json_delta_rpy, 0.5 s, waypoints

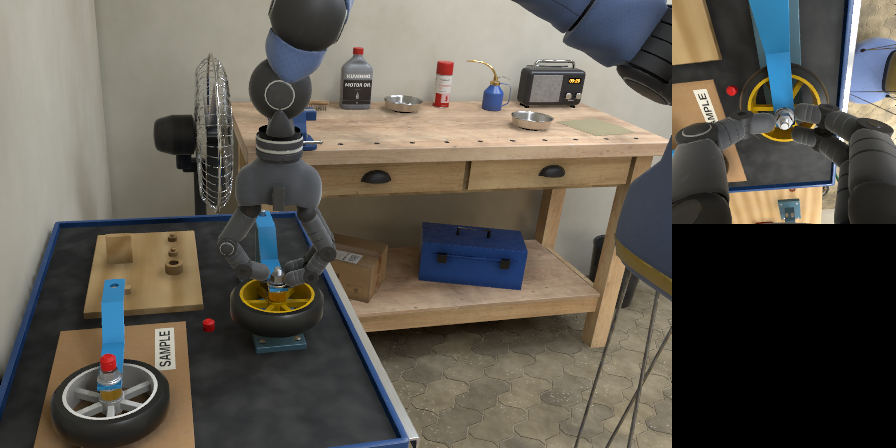R 739 -133 90, 0 0 -100, -98 20 0, 19, tips 0 -22 159, 15 20 160, -15 20 160. Camera 910 666 531, -27 -87 -40, -96 28 5

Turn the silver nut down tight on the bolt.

{"arm": {"position": {"x": 0.1, "y": 0.0, "z": 0.0}, "rotation": {"roll": 0.1, "pitch": 0.1, "yaw": 57.7}, "thumb": {"thumb_x": 0.0, "thumb_y": 0.1, "thumb_z": 0.0}, "index": {"index_x": 0.0, "index_y": 0.7, "index_z": 0.1}, "middle": {"middle_x": 0.0, "middle_y": 0.0, "middle_z": 0.1}}}
